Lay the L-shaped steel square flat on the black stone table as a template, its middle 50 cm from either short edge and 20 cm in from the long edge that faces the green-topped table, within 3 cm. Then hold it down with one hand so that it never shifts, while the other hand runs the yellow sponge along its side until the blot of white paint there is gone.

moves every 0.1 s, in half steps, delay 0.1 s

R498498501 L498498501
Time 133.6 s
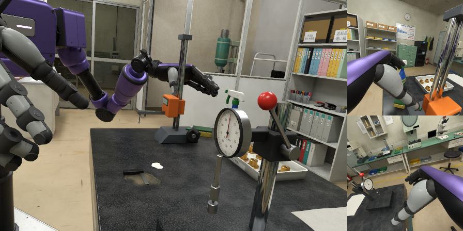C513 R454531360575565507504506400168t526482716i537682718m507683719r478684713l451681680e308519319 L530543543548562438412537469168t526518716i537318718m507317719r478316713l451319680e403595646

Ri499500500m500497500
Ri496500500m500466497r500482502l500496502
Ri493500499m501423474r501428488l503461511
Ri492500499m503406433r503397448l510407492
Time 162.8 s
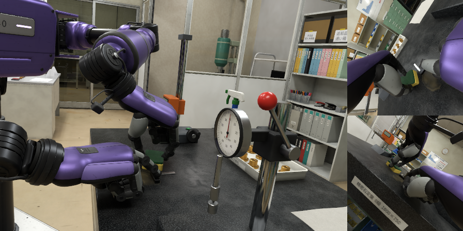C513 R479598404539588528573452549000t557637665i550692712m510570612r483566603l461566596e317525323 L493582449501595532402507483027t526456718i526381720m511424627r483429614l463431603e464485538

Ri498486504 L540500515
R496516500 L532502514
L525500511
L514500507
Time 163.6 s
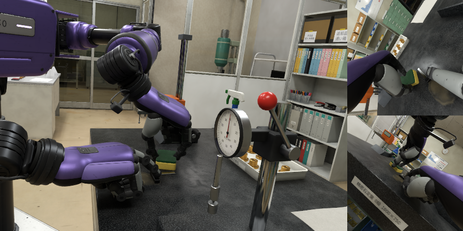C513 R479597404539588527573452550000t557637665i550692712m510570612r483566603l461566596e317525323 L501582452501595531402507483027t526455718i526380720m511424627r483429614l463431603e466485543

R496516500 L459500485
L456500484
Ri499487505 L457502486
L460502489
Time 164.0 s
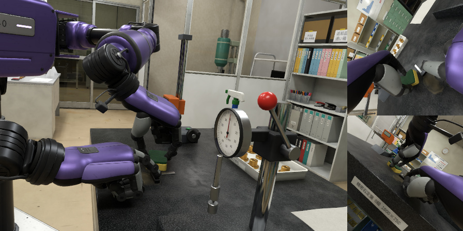C513 R480597404539588527573452549000t557637665i550692712m510570612r483566603l461566596e317525323 L493582449502595531402507483027t526455718i526380720m511424627r483429614l463431603e465485540

L470502491
L482502493
L496502500
L506500504
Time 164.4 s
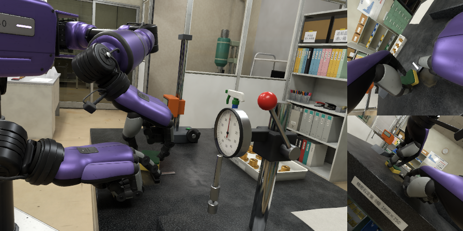C513 R479597404539588527573452549000t557637665i551692713m510570612r483566603l461566596e317525323 L488582447502595531402508483027t526455718i526380720m511424627r483429614l463431603e464486537

Ri498487504 L519500509
L532500512e502504505
L542502516
L547500518
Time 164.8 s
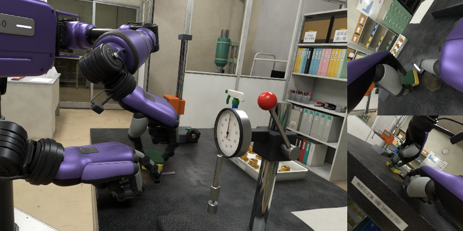C513 R479597404539588527573452549000t557637665i550692712m510570612r483566603l461566596e317525323 L493582449501595532402507483027t526456718i526381720m511424627r483429614l463431603e464485538

L547500518
L546500519
L542500516
L535500515
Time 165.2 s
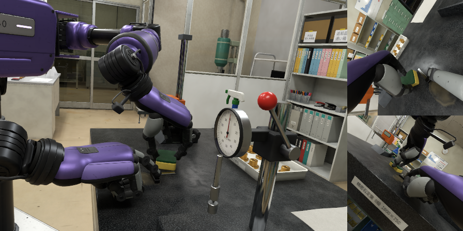C513 R479597404539588527573452549000t557637665i550692712m510570612r483566603l461566596e317525323 L504582452500595532402506483027t526456718i526381720m511424627r483429614l463431603e466485543

L524502509
L514502507
L506500504
hold
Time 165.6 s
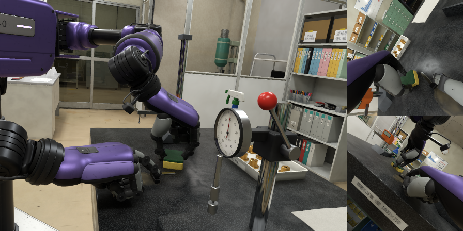C513 R479597404539588527573452549000t557637665i550692712m510570612r483566603l461566596e317525323 L509582454500595532402506483027t526456718i526381720m511424627r483429614l463431603e467485545

hold
hold
L493472505500504500500e498492495
Ri499488504 L483440512500512500500e504468514
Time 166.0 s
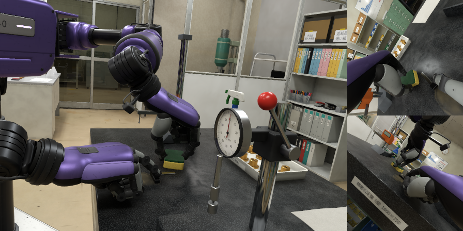C513 R479597404539588528573452549000t557637665i550692712m510570612r483566603l461566596e317525323 L509581454501595532402507483027t526456718i526381720m511424627r483429614l463431603e468485545

L463424525500524500500e514456546
L443428538501536502500e519458568
L431436548501544502500e522458589
L427440552502548504500e518458595
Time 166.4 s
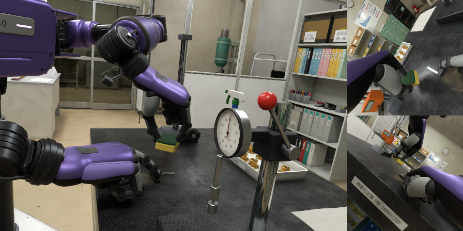C513 R479597404539588528573452550000t557637665i550692712m510570612r483566603l461566596e317525323 L501566460510595530401509506027t526456718i526381720m511424627r483429614l463431603e471474558

L424442555504548505500
L427440554505548507500
L426442555506548508500e506472602
L426442555506548508500e501474607
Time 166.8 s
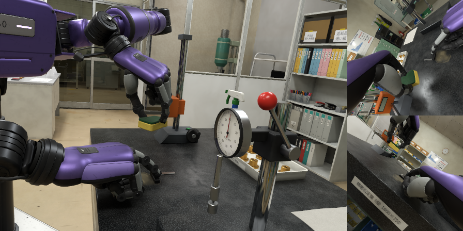C513 R479598404539588528573452549000t557637665i550692712m510570612r483566603l461566596e317525323 L485554472523595523411511544027t526456718i526381720m511424627r483429614l463431603e474463581

L428440556503546507500e496482611
L432444558503546507500e492492615
L448452565503546507500e482490628
L464458568503542507500e475496638
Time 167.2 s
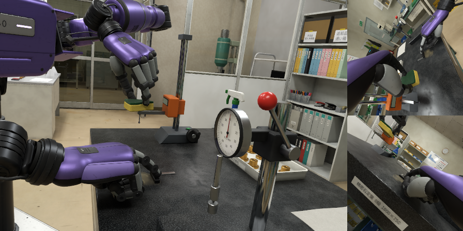C513 R479598404539588528573452549000t557637665i550692712m510570612r483566603l461566596e317525323 L471541483530594515433510574027t526456718i526381720m511424627r483429614l463431603e472456607

L479464571501538508500e471516642
L490470572501536506500e466534642
L497474573501536506500e459542640
L498476575501536506500
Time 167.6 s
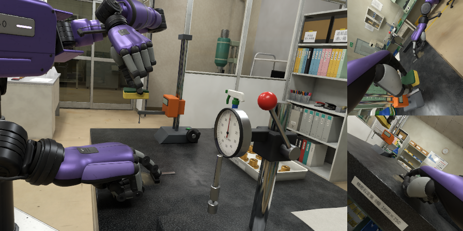C513 R479598404539588528573452549000t557637665i550692712m510570612r483566603l461566596e317525323 L467534498533594507459508591027t526456718i526381720m511424627r483429614l463431603e465457638

L501472576501536506500
L499472577501536506500
L502472578500536504500
L502474578500536504500
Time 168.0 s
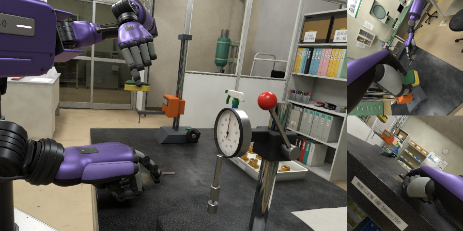C513 R479598404539588528573452549000t557637665i550692712m510570612r483566603l461566596e317525323 L466529514533594498488507599027t526456718i526381720m511424627r483429614l463431603e452466668

L502474578501534506500
L502474578501534506500
L503474577502536505500
L525488581504534505500
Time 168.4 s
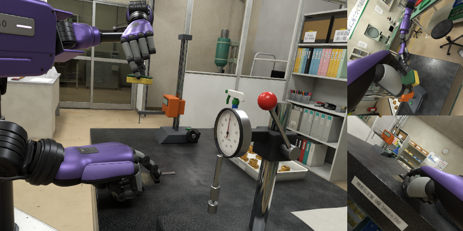C513 R479598404539588528573452549000t557637665i550692712m510570612r483566603l461566596e317525323 L466523530531594487518508598027t526456718i526381720m511424627r483429614l463431603e436477688

L555506585504530505500
L582532571505518507500
L597552551
L602562538
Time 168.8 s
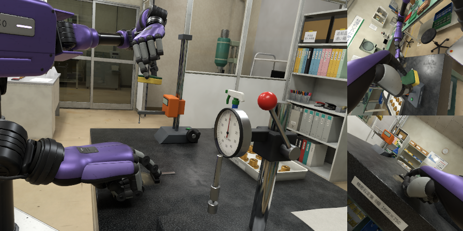C513 R479597404539588527573452549000t557637665i550692712m510570612r483566603l461566596e317525323 L478526546527594480538509592027t526456718i526381720m511424627r483429614l463431603e426485697

L603562536
L602560538504494498500e534498472
L602560538
L602560538
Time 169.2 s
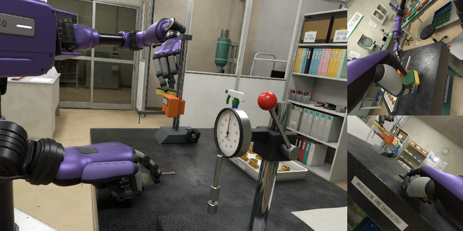C513 R479597404539588527573452549000t557637665i550692712m510570612r483566603l461566596e317525323 L500540554525595481536509593027t526456718i526381720m511424627r483429614l463431603e429486695

L602562538505494496500
L603564536505492496500
L600564528502490495500
L590566500502478495500e551502456
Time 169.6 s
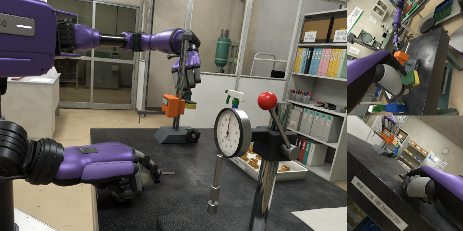C513 R479598404539588527573452549000t557637665i550692712m510570612r483566603l461566596e317525323 L523553561524595482534509594027t526456718i526381720m511424627r483429614l463431603e435487690

L575570467504462494500e548498455
L557566442504454494500e547498453
L541560434503452492500
L528552444500462489500
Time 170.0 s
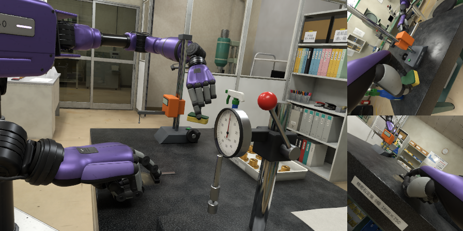C513 R479598404539588527573452549000t557637665i551692712m510570612r483566603l461566596e317525323 L538569554525596492507506600027t526456718i526381720m511424627r483429614l463431603e443488683

L515548459497478488500
L506542478495490489500
L500536491
L499520498
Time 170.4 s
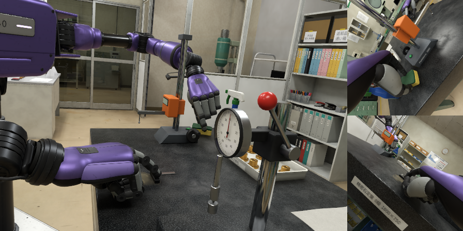C513 R479598404539588527573452549000t557637665i551692712m510570612r483566603l461566596e317525323 L542579547529596498491505599027t526456718i526381720m511424627r483429614l463431603e447488677

L498508501
hold
R496518502
L499500498500500500500
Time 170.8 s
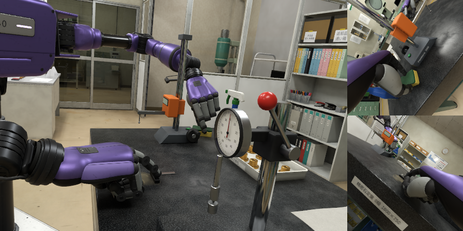C513 R479598404539588527573452549000t557637665i550692712m510570612r483566603l461566596e317525323 L542581547531595496492507599027t526456718i526381720m511424627r483429614l463431603e447489678

R496518500 L499500498t500500499i500501499m499500501
Lt500507500i500493500m499500502r500501501l500500501
Lt500513500i500487500m500500503r500501502l500500502
Lt500512500i500487500
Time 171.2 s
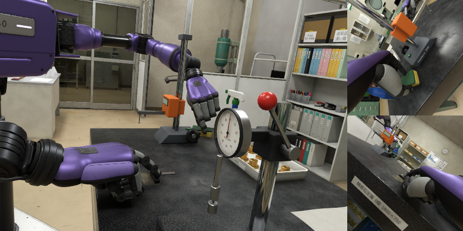C513 R479598404539588528573452549000t557637665i550692712m510570612r483566603l461566596e316525323 L542581547531595496492507599034t526460718i526377720m511424628r483430614l463432603e447489678

Lt500509499i500491499
Lt500504500i500497500
Lt500501500
hold
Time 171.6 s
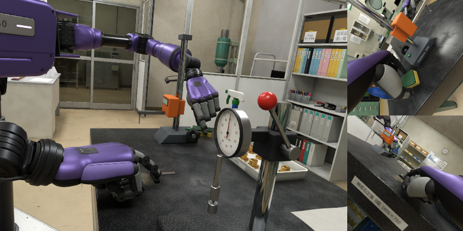C513 R479598404539588528573452549000t557637665i550692712m510570612r483566603l461566596e316525323 L542581547531595496492507599050t526471718i526366720m511424630r483430615l463432604e447489678

Ri498487504
hold
hold
R496484502 L498470501
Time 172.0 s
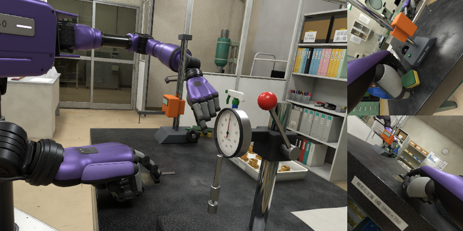C513 R479598404539588528573452549000t557637665i550692712m510570612r483566603l461566596e316525323 L542581547531595496492507599049t526471718i526366720m511424630r483430615l463432604e447489678

R496452502 L497442503e513482485
R488432503493502505500 L492426512
R479430507495504504500i501505499e516430491 L484436524
R471454508495508504500i502511497e509434492 L483458531
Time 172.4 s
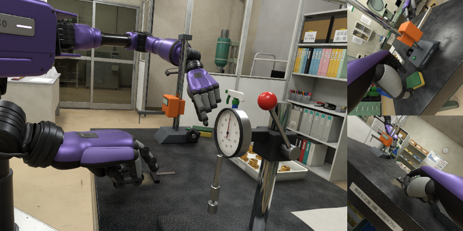C513 R478588404538589526574454549000t557637665i548680716m510570612r483566603l461566596e317517321 L541570548532595496492507599049t526471718i526366720m511424630r483430616l463432604e445486680

R467474510497510503500i502511497e502460495 L483476531
R463486514499508503500i501506498e495494498 L482482530
R462488512499508503500i500502499e488518499 L482480530
R463486514499510503500e485536500 L482480530
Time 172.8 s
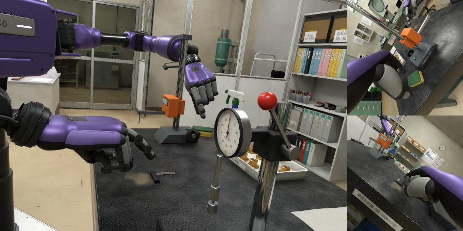C513 R471582404538590522578456544000t557637665i550692713m510570612r483566603l461566596e313505318 L538564554532595495492508599049t526471718i526366720m511424630r483430616l463432604e439486686

R457486517499510503500e480544500 L480482535
R445482520500512500500e470546500 L475476544
R435478520500516500500e462542499 L469468553
R428474521500518500500 L465462559
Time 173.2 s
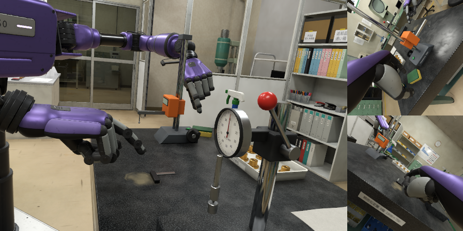C513 R462578406540590517583457535000t557637665i550692713m510570612r483566603l461566596e303515316 L534559563532595496492507599049t526471718i526366720m511424630r483430616l463432604e433487691

R416474524499522503500 L460460572
R409472527497524503500 L458460579
R416472524497522503500 L460458572
R433478521497516503500 L467466558
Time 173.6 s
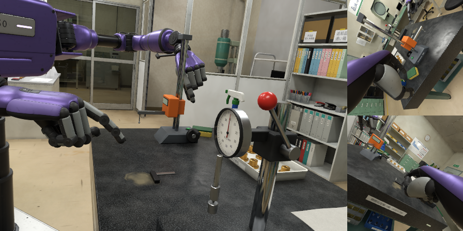C513 R444571409543590509588456518000t557637665i550692713m510570612r483566603l461566596e290523316 L525550578533594495492508599049t526471718i526366720m511424630r483430616l463432604e419490701

R464494512496506506500 L483486531
L496500511
R500506504499496507500
hold
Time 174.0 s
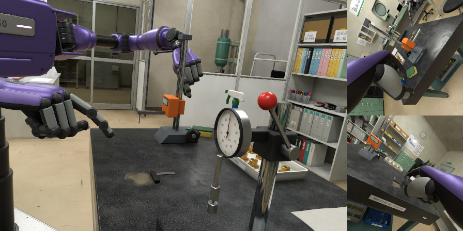C513 R438569410543590505589457513000t557637665i550692713m510570612r483566603l461566595e287525316 L522547584532595495492508599049t526471718i526366720m511424630r483430616l463431604e413492705

hold
hold
hold
R499502503
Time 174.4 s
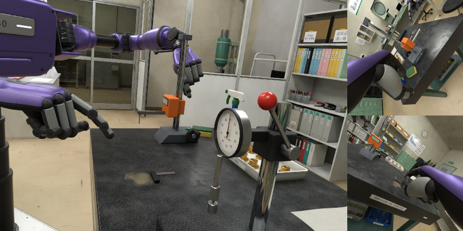C513 R438569411542591505590458513000t557637665i550692713m510570612r483566603l461566595e288524316 L522547584531595496492507599049t526471718i526366720m511424630r483430616l463432604e414491705

R499504503
hold
hold
hold
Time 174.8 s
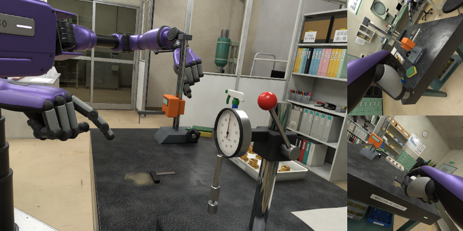C513 R438570411542591506590458514000t557637665i550692713m510570612r483566603l461566595e288524316 L522547584531595496492507599049t526471718i526366720m511424630r483430616l463431604e414491705

hold
hold
hold
hold
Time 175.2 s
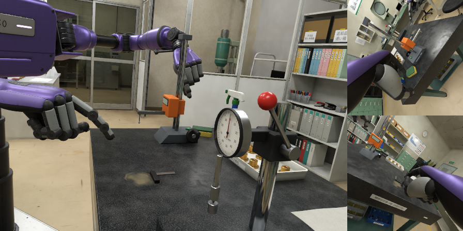C513 R438570411542591506590458514000t557637665i550692713m510570612r483566603l461566595e288524316 L522547584531595496492507599049t526471718i526366720m511424630r483430616l463431604e414491705

hold
hold
hold
hold
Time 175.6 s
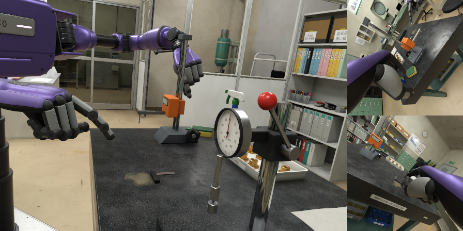C513 R438570411542591506590458514000t557637665i550692713m510570612r483566603l461566595e288524316 L522547584531595496492507599049t526471718i526366720m511424630r483430616l463431604e414491705

hold
hold
hold
hold
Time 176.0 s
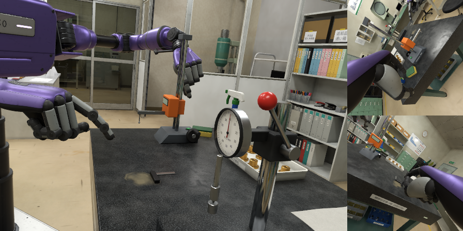C513 R438570411542591506590458514000t557637665i550692713m510570612r483566603l461566595e288524316 L522547584531595496492507599049t526471718i526366720m511424630r483430616l463431604e414491705

done
